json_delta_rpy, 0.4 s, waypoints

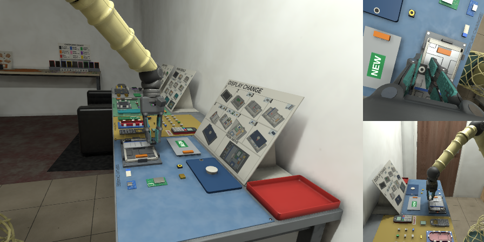R 696 56 61, 2 -25 -97, -100 -7 0, 21. Base. Camera 613 -692 354, 23 93 -29, 97 -23 5

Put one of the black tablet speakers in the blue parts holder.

{"arm": {"position": {"x": 22.2, "y": -95.7, "z": 0.0}, "rotation": {"roll": -0.3, "pitch": -0.1, "yaw": 0.0}, "grip": 0.12}}
